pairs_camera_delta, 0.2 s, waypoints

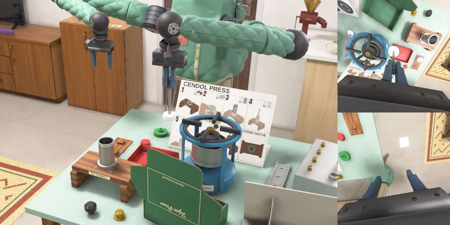R -315 -225 2012, -1 89 45, -96 -14 26, 69. L 3 -97 1467, 0 89 46, -95 -14 27, 9. Base. Camera 992, 1 -89 -45

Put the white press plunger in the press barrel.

R: position x=+0 y=+0 z=+0 | L: position x=-71 y=+11 z=+0 rotation rx=-0.3 ry=-0.1 rz=+0.2 grip=-8 | base forward=+0 left=+0 turn_left=+0.0
